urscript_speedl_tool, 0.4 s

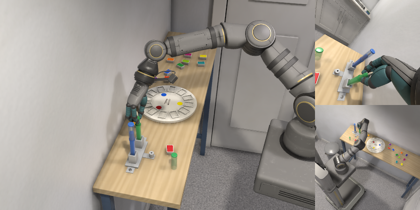R -69 710 846, 1 100 1, -64 1 -77, 6, tips 12 31 104, 21 50 105, 5 49 105. Base. Camera 837, -1 61 79, 100 1 0

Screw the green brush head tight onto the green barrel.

speedl(in_tool([0.007, -0.003, 0.005, 0.01, 0.00, 2.07]), a=5)
rq_move(255)
set_thumb([-0.001, -0.013, 0.007])
set_index([0.000, 0.006, 0.003])
set_middle([-0.002, 0.006, 0.001])
set_base([0.000, 0.000, 0.000])
